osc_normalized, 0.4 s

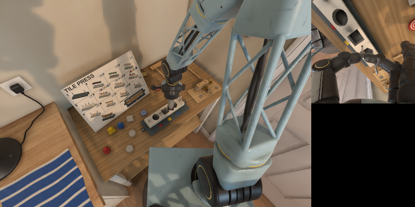R 462 136 920, 1 -2 -100, 100 0 1, 6, tips 0 -17 158, 30 98 176, 0 12 160, -30 94 177. Base. Head 1 59. Camera 8 205 1646, 52 1 -85, 2 -100 0

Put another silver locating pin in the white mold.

[-0.004, 0.000, -0.020, -0.001, 0.000, -0.007, 1.00, 0.000, 0.000, 0.000, 0.000, 0.000, 0.000, 0.000, 0.000, 0.000, 0.000, 0.000, 0.000, 0.000, 0.000, 0.000, 0.000, 0.000]
